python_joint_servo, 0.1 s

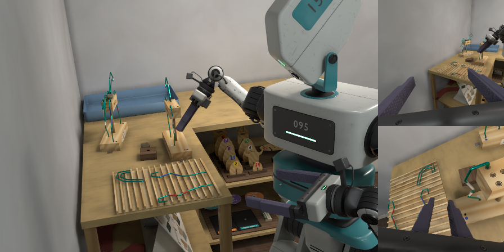R joints -51 20 107 115 -91 97 6, 82 -635 977, 61 -21 -76, -69 -61 -39, 32. L joints 14 21 6 135 -83 82 -24, 349 54 1089, 16 -98 -15, -98 -17 8, 128. Torso joints 336. Base. Camera 1067 683 1639, -57 -73 -37, -77 64 -7
right.servo_j([-0.898, 0.357, 1.874, 2.000, -1.590, 1.695, 0.103])
right.gripper.move(0.032)
left.servo_j([0.244, 0.370, 0.110, 2.364, -1.450, 1.437, -0.419])
left.gripper.move(0.128)
torso.move(0.336)
base.move(0.000, 0.000, 0.000)

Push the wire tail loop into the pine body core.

right.servo_j([-0.942, 0.499, 1.721, 2.034, -1.683, 1.688, 0.261])
left.servo_j([0.247, 0.370, 0.109, 2.364, -1.450, 1.437, -0.416])
torso.move(0.335)
